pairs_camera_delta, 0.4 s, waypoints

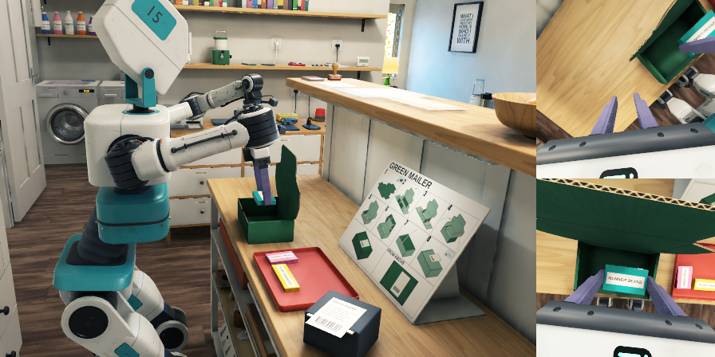R -11 53 1446, 14 94 31, 20 28 -94, 94. L -43 -81 1665, 5 96 26, -40 26 -88, 38. Base. Camera 1400, 3 -96 -29

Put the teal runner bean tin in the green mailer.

R: position x=-4 y=-8 z=+22 rotation rx=+0.7 ry=+0.0 rz=-0.2 grip=-10 | L: position x=+0 y=+1 z=+0 rotation rx=-0.1 ry=-0.1 rz=+0.0 | base forward=+0 left=+0 turn_left=+0.0
